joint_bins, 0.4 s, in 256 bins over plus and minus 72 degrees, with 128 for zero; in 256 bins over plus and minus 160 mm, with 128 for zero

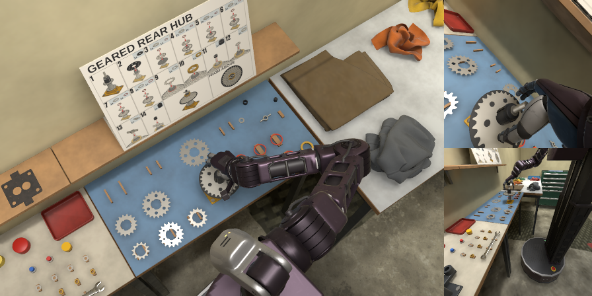R joints 17 63 -50 131 16 -68 67, 390 -209 936, 2 0 -100, 100 -1 2, 69, tips 13 -2 104, 20 80 105, 5 80 105, -8 34 56, -18 32 50. Torso joints 785. Base. Camera 14 114 2256, 30 -26 -92, -67 -74 -1

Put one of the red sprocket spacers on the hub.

130 133 129 129 134 135 122 192 128 134 128 128 123 128 128 123 128 128 128 128 128 128 128 128 128 128 128
